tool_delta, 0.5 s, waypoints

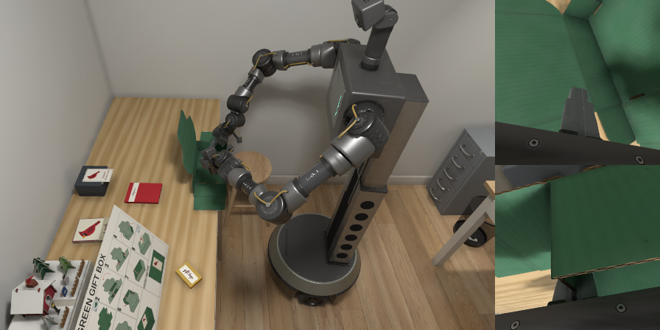R -125 1140 1251, -57 82 -2, 4 0 -100, 2. L -146 1038 1048, -54 59 60, 39 81 -43, 0. Base. Camera 1976, 4 71 70, 100 -5 0

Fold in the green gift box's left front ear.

R500500500500500500498 L543595426496535526501 B500500500
